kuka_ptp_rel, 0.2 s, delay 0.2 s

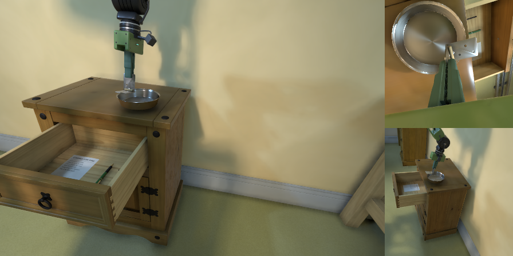R joints 3 46 94 -1 53 88, 867 -45 767, -22 0 -98, -98 0 22, 1. Torso joints 496. Base. Camera 278 -343 944, 87 10 -48, 16 -98 8

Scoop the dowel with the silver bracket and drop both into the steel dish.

PTP_REL {A1 0.26, A2 1.00, A3 -2.66, A4 -0.05, A5 1.64, A6 -0.25}
GRIP(0.0)
